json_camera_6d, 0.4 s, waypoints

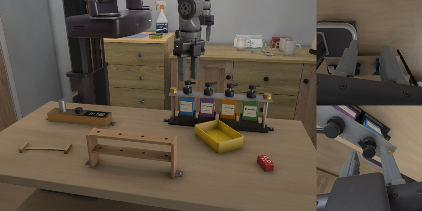R 103 -101 979, 0 92 39, -87 19 -46, 39. L 248 -367 1560, 2 93 38, 90 15 -40, 39. Base. Camera 453, -2 -93 -38
{"right": {"position": [0.103, -0.101, 0.979], "rotation": [0.494, 0.333, -0.803, -0.869, 0.193, -0.455], "gripper": 0.039}, "left": {"position": [0.248, -0.367, 1.560], "rotation": [0.429, -0.349, 0.833, 0.903, 0.146, -0.404], "gripper": 0.039}, "base": [0.000, 0.000, 0.000]}

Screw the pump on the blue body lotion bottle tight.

{"right": {"position": [0.103, -0.102, 0.979], "rotation": [0.990, 0.049, -0.132, -0.141, 0.377, -0.915], "gripper": 0.039}, "left": {"position": [0.248, -0.367, 1.560], "rotation": [0.429, -0.349, 0.833, 0.903, 0.146, -0.404], "gripper": 0.039}, "base": [0.000, 0.000, 0.000]}
